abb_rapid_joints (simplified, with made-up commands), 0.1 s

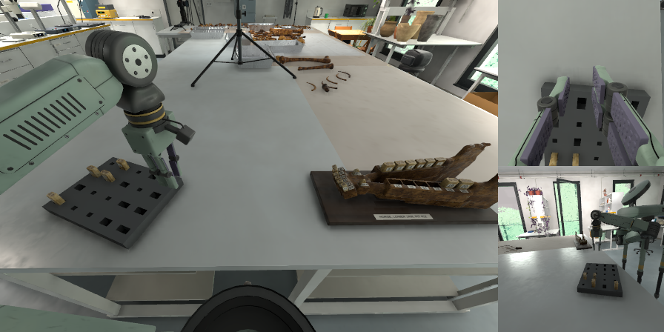R joints -93 109 61 116 59 106 74, 546 181 136, 0 0 -100, -96 28 0, 26. Torso joints 617. Base. Head -1 43. Camera 239 -1 451, 73 -1 -68, -1 -100 0
MoveAbsJ [-92.8,108.8,61.1,115.6,59.4,105.8,74.2], v10, fine, tool0;
g_MoveTo 26.2;
Set_torso [616.7];
Set_base [0.0,0.0,0.0];
Set_head [-0.5,43.0];

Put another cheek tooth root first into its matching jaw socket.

MoveAbsJ [-96.7,108.3,64.6,110.1,63.4,106.1,86.0], v400, fine, tool0;
